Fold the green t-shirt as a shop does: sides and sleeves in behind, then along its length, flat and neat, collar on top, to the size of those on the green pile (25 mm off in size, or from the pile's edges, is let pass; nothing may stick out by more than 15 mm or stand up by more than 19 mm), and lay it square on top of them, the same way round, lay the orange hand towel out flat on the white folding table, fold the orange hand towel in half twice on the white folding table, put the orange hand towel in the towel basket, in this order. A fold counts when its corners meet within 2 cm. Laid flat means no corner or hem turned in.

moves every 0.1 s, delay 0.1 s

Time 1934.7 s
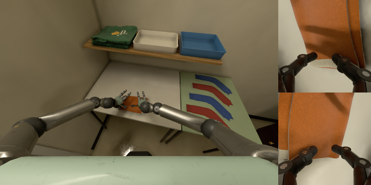C553 R505686359490581558488441580026t500477645i523603629m500521647r477603629e587617284 L465686365534579552457562434027t500523645i523400631m500478646r477398629e386603279 E500553

R501508499 L501508499
R500508500 L500508499
R500507499 L500507499
R501505499 L500504499
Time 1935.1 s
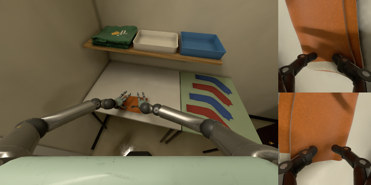C553 R505690359490581558488441580026t500477645i523603629m500521647r477603629e587617284 L465689364534579552457562434026t500523644i523400631m500478646r477398629e387604279 E500553

hold
R500500499
Lt500501501
hold
R500500499
R500500495t500499500 L500500496t500502501
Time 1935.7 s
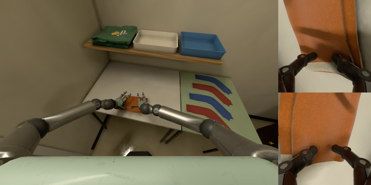C553 R505691359490581558488441580025t500478645i523603629m500521647r477603629e586618284 L465690365534579552457562434025t500522644i523400631m500478646r477398629e388604279 E500553

R499500492 L499500493
R498500490 L499500491
R498500490t500498501 L499500490t500503501
R499500489t500497501e502499501 L499500490
